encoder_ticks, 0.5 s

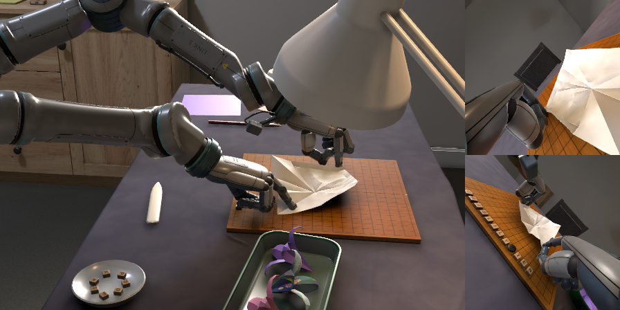R joints 106 -9 60 57 -89 -42 62, 668 191 745, 22 3 -97, 84 50 21, 0, tips 33 78 94, 29 111 116, 5 29 74, -8 26 69, -19 29 64. L joints 124 41 23 71 -107 -15 63, 748 407 761, 34 15 -93, -94 -3 -35, 0, tips 21 -45 80, 18 -50 119, 6 -36 87, -8 -31 78, -19 -32 71. Torso joints 581. Camera 964 -618 1255, -35 84 -42, 92 39 0
3250,1951,2728,2701,1031,1576,2752,0,33,78,94,29,111,116,5,29,74,-8,26,69,-19,29,64,3457,2519,2314,2855,834,1878,2770,0,21,-45,80,18,-50,119,6,-36,87,-8,-31,78,-19,-32,71,581

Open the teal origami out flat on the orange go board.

3248,1949,2729,2697,1036,1573,2747,0,32,78,94,28,108,116,5,29,74,-8,26,68,-18,29,65,3497,2497,2282,2855,952,1878,2680,0,21,-45,79,18,-49,119,6,-37,88,-8,-32,78,-19,-32,71,581
